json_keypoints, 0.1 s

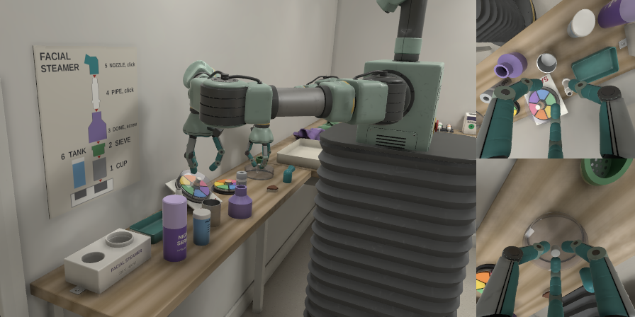R 522 -217 47, 0 0 -100, -96 -27 0, 23, tips 0 -19 146, 17 10 146, -17 10 146. L 488 269 169, 0 0 -100, -3 100 0, 48, tips 0 32 146, 28 -16 146, -27 -16 146. Base. Camera -87 1177 502, 43 -86 -28, -89 -46 4
{"right": {"points": [521.8, -216.9, 166.6, 542.6, -211.2, 46.7, 501.2, -222.6, 46.6], "thumb": [0.0, -19.0, 146.4], "index": [16.8, 10.0, 146.4], "middle": [-17.2, 9.9, 146.3]}, "left": {"points": [488.0, 268.7, 289.1, 486.6, 302.8, 169.2, 488.5, 235.0, 169.0], "thumb": [0.0, 31.8, 146.2], "index": [27.7, -16.2, 146.3], "middle": [-27.4, -16.3, 146.4]}, "base": [0.0, 0.0, 0.000]}

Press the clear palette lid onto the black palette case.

{"right": {"points": [521.5, -216.7, 165.6, 538.6, -212.1, 45.6, 504.7, -221.4, 45.6], "thumb": [0.0, -15.1, 146.4], "index": [13.0, 7.2, 146.4], "middle": [-13.3, 8.0, 146.3]}, "left": {"points": [488.0, 268.9, 289.0, 486.7, 303.0, 169.1, 488.5, 235.1, 169.0], "thumb": [0.0, 31.9, 146.2], "index": [27.8, -16.3, 146.2], "middle": [-26.8, -15.6, 146.8]}, "base": [-0.1, 0.1, 0.000]}
